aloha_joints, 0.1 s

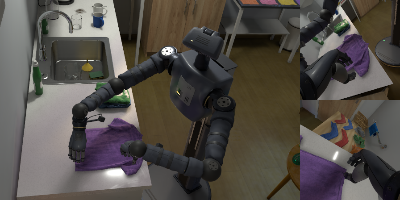R joints 67 8 -47 53 65 -71 -29, 687 -13 92, 0 0 -100, 51 86 0, 31, tips 15 24 124, 21 70 126, 4 70 126, -12 70 122, -28 72 109. L joints 74 43 -71 92 111 -80 -62, 496 132 123, 0 0 -100, 31 95 0, 32, tips 15 -23 124, 21 -70 125, 4 -70 125, -13 -71 122, -27 -73 110. Torso joints 753. Base. Camera 1119 978 1434, -47 -58 -66, -83 54 11
[1.284, 0.751, -1.238, 1.609, 1.938, -1.395, -1.085, 0.33, 0.015, -0.023, 0.124, 0.021, -0.070, 0.125, 0.004, -0.070, 0.125, -0.013, -0.071, 0.122, -0.027, -0.073, 0.110, 1.169, 0.136, -0.828, 0.927, 1.130, -1.237, -0.508, 0.32, 0.015, 0.024, 0.124, 0.021, 0.070, 0.126, 0.004, 0.070, 0.126, -0.012, 0.070, 0.122, -0.028, 0.072, 0.109, 0.753, 0.000, 0.000, 0.000]

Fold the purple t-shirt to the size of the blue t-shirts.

[1.266, 0.750, -1.241, 1.604, 1.927, -1.384, -1.097, 0.33, 0.015, -0.023, 0.124, 0.021, -0.071, 0.125, 0.004, -0.070, 0.125, -0.013, -0.071, 0.122, -0.027, -0.073, 0.110, 1.162, 0.131, -0.828, 0.911, 1.129, -1.225, -0.521, 0.32, 0.015, 0.024, 0.125, 0.021, 0.070, 0.126, 0.004, 0.070, 0.126, -0.012, 0.070, 0.122, -0.028, 0.072, 0.109, 0.753, 0.000, 0.000, 0.000]
